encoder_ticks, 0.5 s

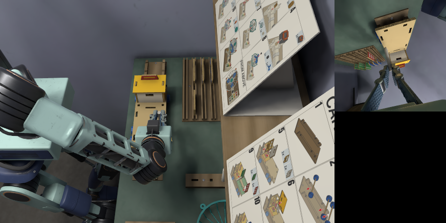R joints 57 44 33 116 34 61 -142, 407 29 148, 0 86 -51, -100 0 0, 11. Torso joints 345. Base. Camera 515 -562 1024, -8 57 -82, 100 3 -7
2692,2553,2423,3367,2434,2739,430,11,345,0,0,2048

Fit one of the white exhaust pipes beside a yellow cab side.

2713,2475,2501,3594,2534,2609,347,0,344,0,0,2048
